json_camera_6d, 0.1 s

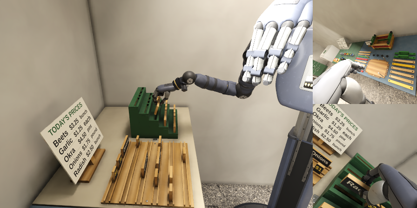R 12 -6 1090, -32 82 48, -94 -32 -7, 7, tips 15 36 124, 24 58 125, 7 58 126, -10 42 56, -22 42 51. L 204 -66 366, 3 91 41, 72 -31 62, 96, tips 15 12 123, 21 -106 124, 4 -106 125, -13 -107 122, -28 -104 102. Base. Camera 633, -3 -91 -41
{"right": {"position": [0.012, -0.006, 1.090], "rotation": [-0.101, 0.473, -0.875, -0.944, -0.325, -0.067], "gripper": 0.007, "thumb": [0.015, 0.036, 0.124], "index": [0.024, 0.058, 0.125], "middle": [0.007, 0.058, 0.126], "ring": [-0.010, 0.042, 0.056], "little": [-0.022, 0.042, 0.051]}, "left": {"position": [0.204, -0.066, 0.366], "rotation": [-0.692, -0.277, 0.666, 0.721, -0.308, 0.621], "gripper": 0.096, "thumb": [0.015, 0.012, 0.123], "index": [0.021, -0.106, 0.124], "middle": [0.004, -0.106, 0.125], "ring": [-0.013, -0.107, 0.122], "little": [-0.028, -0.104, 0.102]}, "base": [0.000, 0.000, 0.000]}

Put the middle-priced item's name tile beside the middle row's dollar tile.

{"right": {"position": [0.012, -0.004, 1.091], "rotation": [-0.101, 0.473, -0.875, -0.944, -0.324, -0.066], "gripper": 0.000, "thumb": [0.016, 0.050, 0.119], "index": [0.023, 0.051, 0.123], "middle": [0.006, 0.050, 0.122], "ring": [-0.011, 0.042, 0.056], "little": [-0.021, 0.042, 0.051]}, "left": {"position": [0.205, -0.067, 0.366], "rotation": [-0.692, -0.278, 0.666, 0.721, -0.308, 0.621], "gripper": 0.096, "thumb": [0.015, 0.012, 0.123], "index": [0.021, -0.106, 0.124], "middle": [0.004, -0.106, 0.125], "ring": [-0.013, -0.107, 0.122], "little": [-0.028, -0.104, 0.102]}, "base": [0.000, 0.000, 0.000]}
